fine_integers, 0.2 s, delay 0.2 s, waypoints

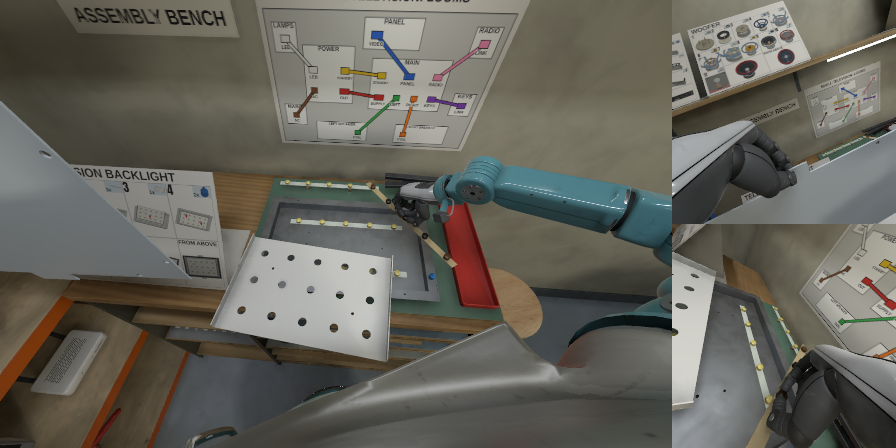R 447 -338 106, -2 7 -100, 96 28 0, 3, tips 19 33 107, 18 57 109, 6 45 63. L 433 337 568, -1 -43 -90, -93 34 -15, 0, tips 15 -42 123, 20 -52 125, 4 -53 125. Base. Head -20 52. Camera 113 -26 619, 58 -21 -79, -34 -94 0
44698,-33805,10555,-18530,-24587,-711,347,1857,3285,10679,1817,5746,10918,631,4518,6282,43252,33693,56798,15957,-23496,5161,0,1459,-4182,12347,1953,-5246,12497,426,-5316,12466,0,0,0,-3476,9058

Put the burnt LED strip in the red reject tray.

41535,-39435,10445,-21987,-21621,-859,0,1927,4563,9912,2187,4180,9901,634,4456,6287,43238,33661,56848,15964,-23504,5157,0,1783,-6778,11054,1969,-3200,11477,474,-4506,12023,-6,15,-1,-3457,9057
